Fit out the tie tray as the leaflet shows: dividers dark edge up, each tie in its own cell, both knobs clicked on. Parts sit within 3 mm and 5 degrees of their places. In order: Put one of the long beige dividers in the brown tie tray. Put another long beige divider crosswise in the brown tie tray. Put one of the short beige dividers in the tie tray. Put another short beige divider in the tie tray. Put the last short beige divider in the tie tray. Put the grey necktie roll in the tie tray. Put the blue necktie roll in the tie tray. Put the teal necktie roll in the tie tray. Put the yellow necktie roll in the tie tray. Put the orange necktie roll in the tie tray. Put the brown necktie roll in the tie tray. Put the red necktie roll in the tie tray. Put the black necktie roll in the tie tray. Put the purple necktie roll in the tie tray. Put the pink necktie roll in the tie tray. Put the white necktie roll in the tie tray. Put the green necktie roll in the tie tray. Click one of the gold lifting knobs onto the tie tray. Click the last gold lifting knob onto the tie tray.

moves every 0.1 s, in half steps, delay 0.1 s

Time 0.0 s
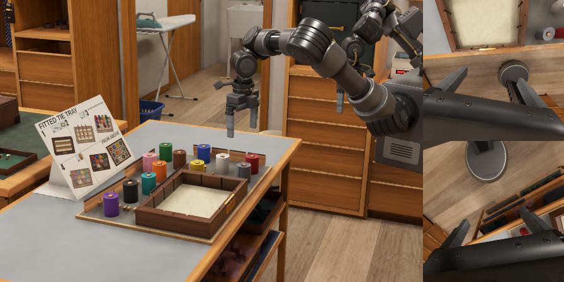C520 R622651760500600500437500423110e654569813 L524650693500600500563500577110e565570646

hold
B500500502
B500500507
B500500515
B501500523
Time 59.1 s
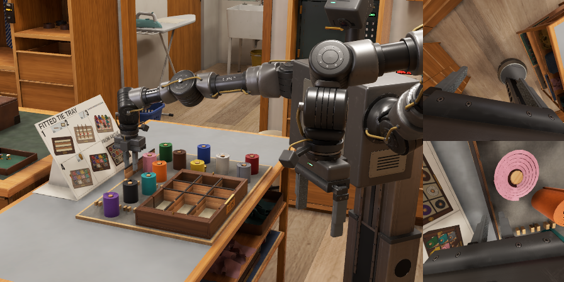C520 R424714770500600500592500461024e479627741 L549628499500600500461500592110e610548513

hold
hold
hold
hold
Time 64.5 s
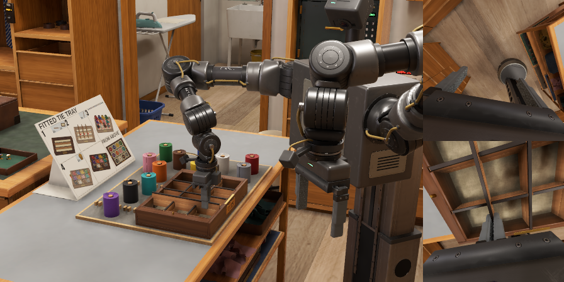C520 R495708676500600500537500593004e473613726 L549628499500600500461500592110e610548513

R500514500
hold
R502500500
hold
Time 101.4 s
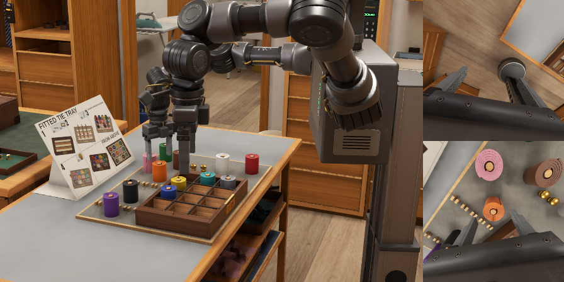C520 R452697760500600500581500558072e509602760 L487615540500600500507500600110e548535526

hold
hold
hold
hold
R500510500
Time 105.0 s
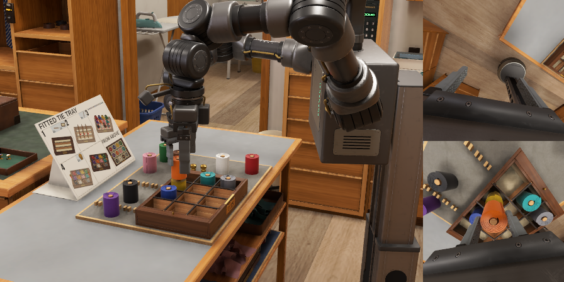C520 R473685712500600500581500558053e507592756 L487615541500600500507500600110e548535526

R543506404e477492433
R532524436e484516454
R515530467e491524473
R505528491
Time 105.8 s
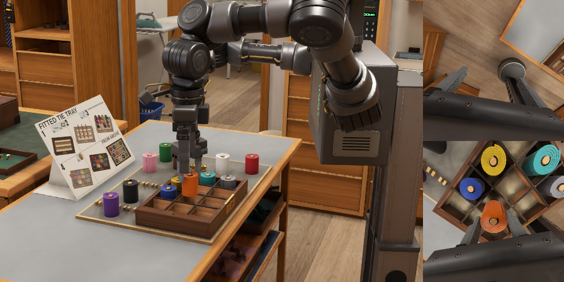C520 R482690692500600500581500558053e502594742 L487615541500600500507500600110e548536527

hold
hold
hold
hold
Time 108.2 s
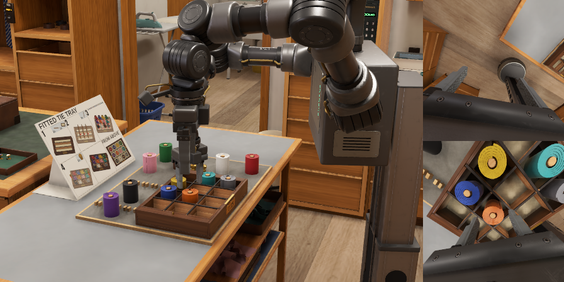C520 R482695694499600500581501558070e502599744 L487615540500600500507500600110e548536527

R487504606e529490578
R487506614
R483504614
R487506614
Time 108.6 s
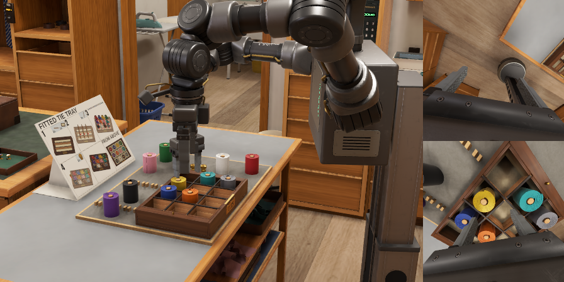C520 R479695716499600500581500558072e507595758 L487615541500600500507500600110e548536527

R484502612
R485502614
R485504614e534492547
R485504614
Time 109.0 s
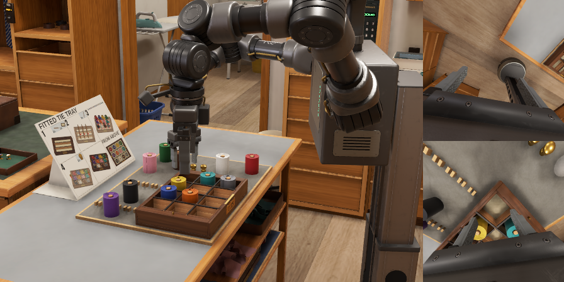C520 R476696739500600500581500558072e515596772 L487615540500600500507500600110e548536527

R485502614
R487504614
R487504614
R484504612
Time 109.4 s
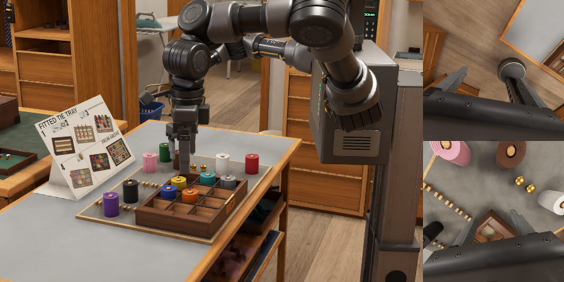C520 R473696762500600500581500558072e522595780 L487615541500600500507500600110e548536526

R485504614e515520516
R486504610
R490502585
R492502560500500500500e499518496
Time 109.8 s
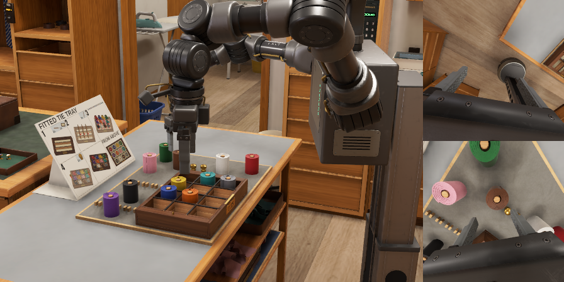C520 R470697784500600500581500558072e525598783 L487615541500600500507500600110e548536526

R495500529e496518499
R498500511e500508498
hold
hold
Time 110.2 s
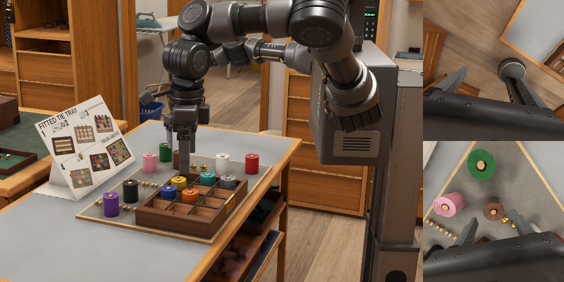C520 R469697790500600500581500558072e524601783 L487615541500600500507500600110e548536527

hold
hold
R500510500
R500522500
R500536500
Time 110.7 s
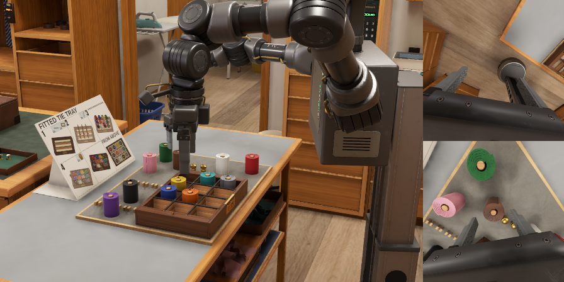C520 R469699790500600500581500558072e524601782 L487615541500600500507500600110e548536527

R500544500
R500542500
R500530500
R500514500
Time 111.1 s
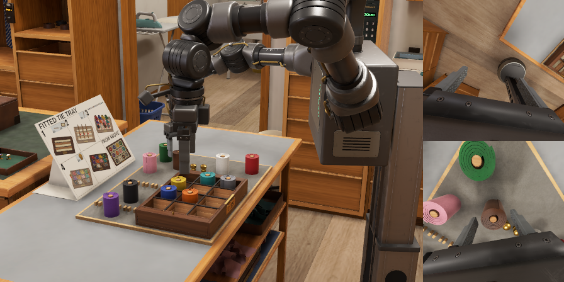C520 R469707790500600500581500559072e523607780 L487615541500600500507500600110e548536527

hold
R500500500
R500500500500502500472
hold
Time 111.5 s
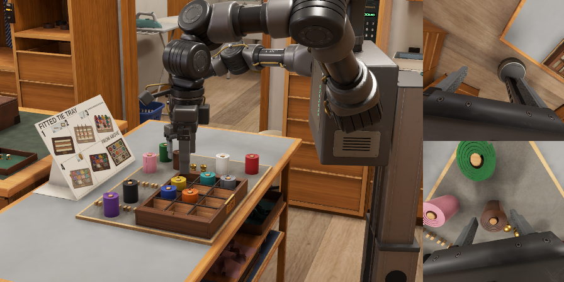C520 R469708790500600500581500558072e522608780 L487615540500600500507500600110e548536527

R500500500500500500500
hold
hold
hold
R500480500
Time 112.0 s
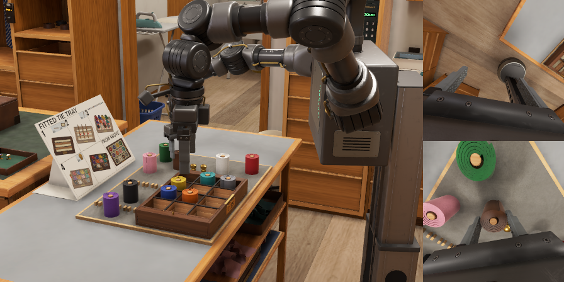C520 R469708790500600500581500558053e522608780 L487615541500600500507500600110e548536527

R502456498
R504424489
R512406476
R524414447
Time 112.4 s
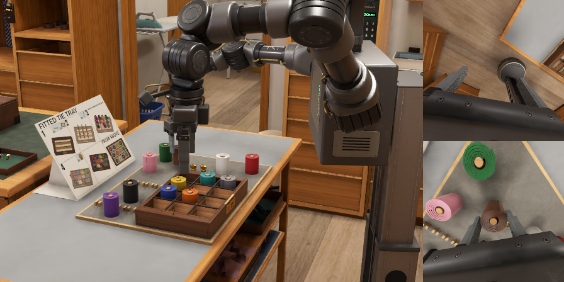C520 R469700789500600500581500558053e524603783 L487615541500600500507500600110e548536527

R535440421
R543468404
R545486395e512484510
R546496391
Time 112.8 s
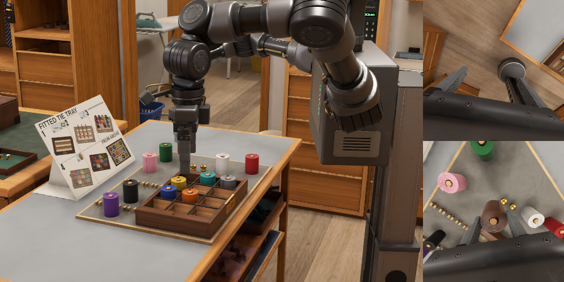C520 R475687775499600500581501558053e530594788 L487615540500600500507500600110e548536527

R547496393
R547496393
R548496390
R548498390e468500469
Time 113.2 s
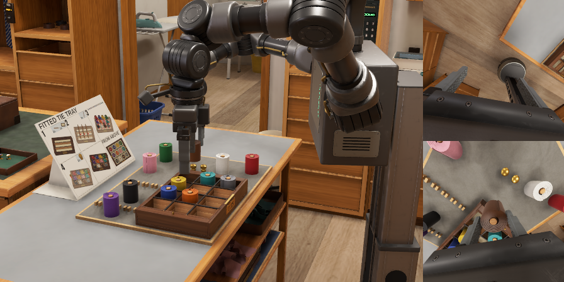C520 R485686754499600500581501558053e529593787 L487615541500600500507500600110e548536527

R547498393e463498464
R545496393e458498456
R545496393e452490445
R547496393e445476428
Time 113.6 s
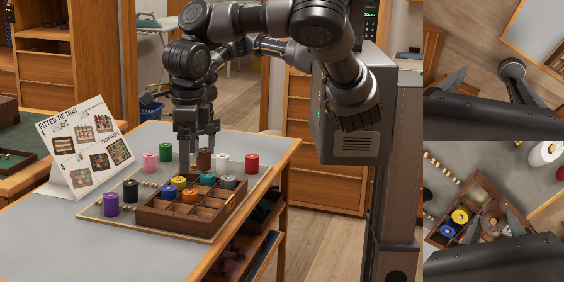C520 R494685732499600500581500558053e522593780 L487615541500600500507500600110e548536527

R547496393e444480420
R546500399
R539510408
R526524439
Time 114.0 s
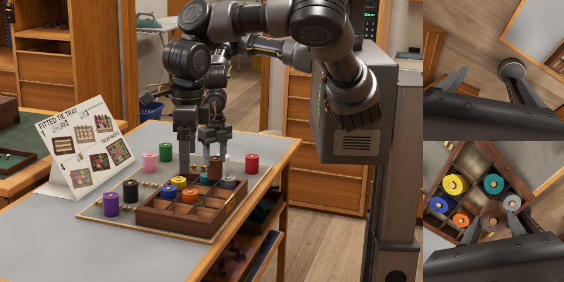C520 R504685711499600500581500558053e511590765 L487615540500600500506500600110e548536526

R513534469
R507526491
R502510500
hold
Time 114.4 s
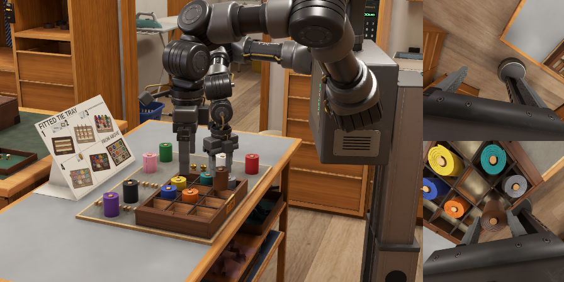C520 R507690702500600500581500558053e507595757 L487615540500600500507500600110e548536526

hold
hold
hold
hold
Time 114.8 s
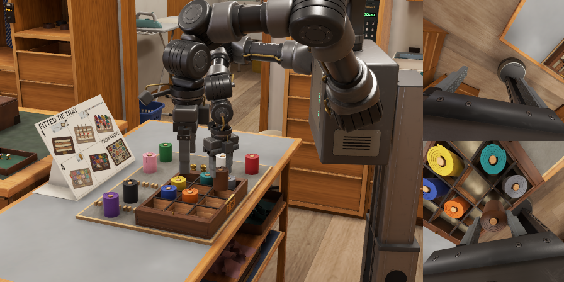C520 R507690702500600500581500558053e507595757 L487615540500600500507500600110e548536526

hold
R500520502
R502542500
R502560500
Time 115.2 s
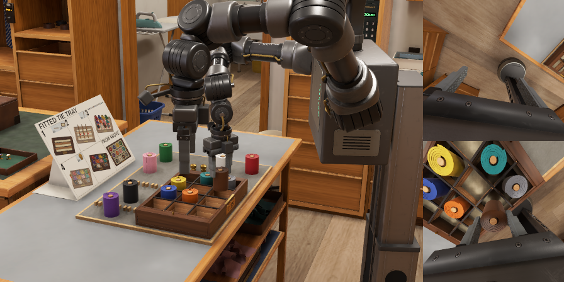C520 R507691702500600500581500558053e507596757 L487615541500600500507500600110e548536526

R500562500
R500552500
R500536500e499522494
R500518502
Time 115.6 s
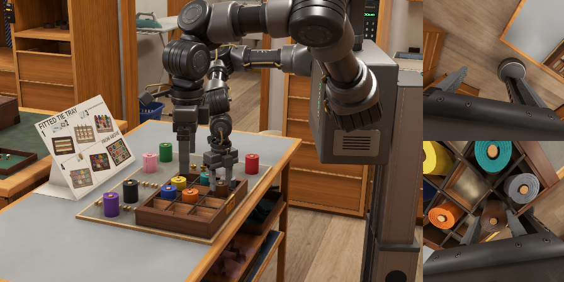C520 R507703702500600500581500558053e507606756 L487615540500600500507500600110e548536526

R502506500500500502512
hold
R500500500500500500500
hold
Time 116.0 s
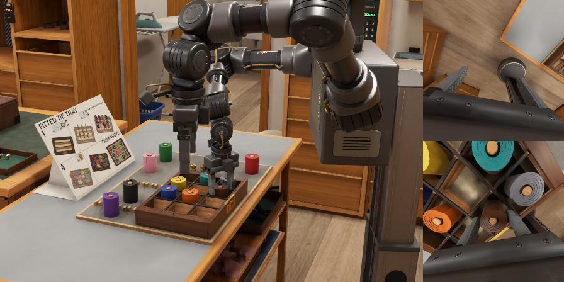C520 R508706702499600500581501558065e507607755 L487615540500600500507500600110e548536527

hold
hold
R500482500
R500462500
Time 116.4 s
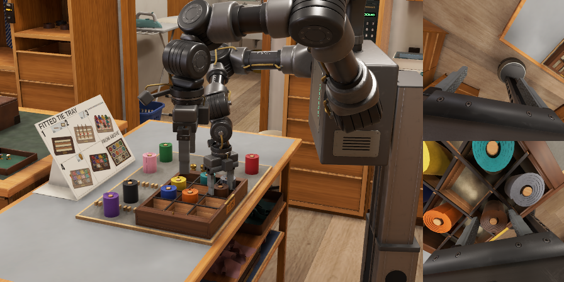C520 R507706702499600500581501558065e507607755 L487615541500600500507500600110e548536527

R500444502
R506442509500500500507
R514460534502504502500
R525486563505506503500
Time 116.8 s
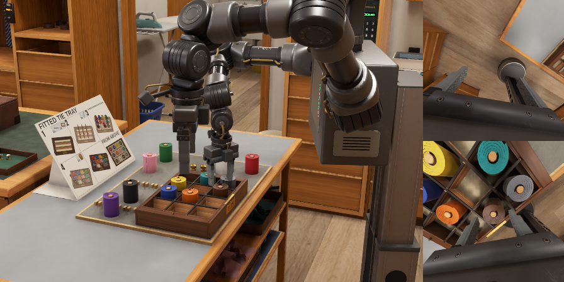C520 R508696703499600500581501558065e507600757 L487615540500600500507500600110e548536527

R535502589507508503500
R542506603509510503500e545494572
R545506608509510505500
R542504604509510505500
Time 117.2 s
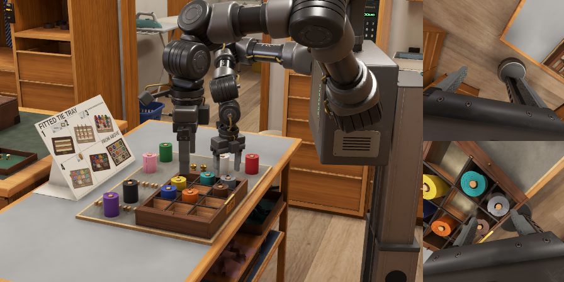C520 R514695719497600504584500554072e514598770 L487615541500600500507500600110e548536527

R544504604509510505500
R544504606509510505500
R544504606509510505500
R542504606509510505500
